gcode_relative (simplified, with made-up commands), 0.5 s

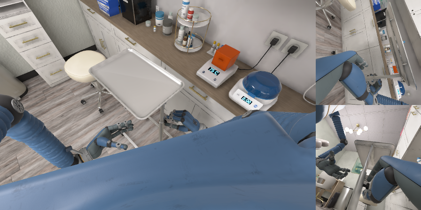R 503 -204 607, 48 81 -32, 31 18 93, 21, tips 26 42 198, 28 108 200, 10 70 119, -18 64 106. L 437 66 710, -20 -97 12, -90 23 38, 154, tips 26 17 196, 37 -167 199, 7 -168 200, -22 -169 194. Head -16 56. Camera 87 -21 1470, 54 -15 -83, -27 -96 0

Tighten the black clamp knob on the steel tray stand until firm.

T1 G91 G1 X0.0 Y-0.1 Z0.0 A0.0 B0.0 C0.0 S0.0
T1 M100 (thumb) 1.5 17.5 -4.7
T1 M100 (index) 2.9 -18.0 -5.2
T1 M100 (middle) 0.1 -0.6 -4.3
T1 M100 (ring) 0.0 0.2 -4.2
T2 G91 G1 X0.0 Y-0.1 Z0.0
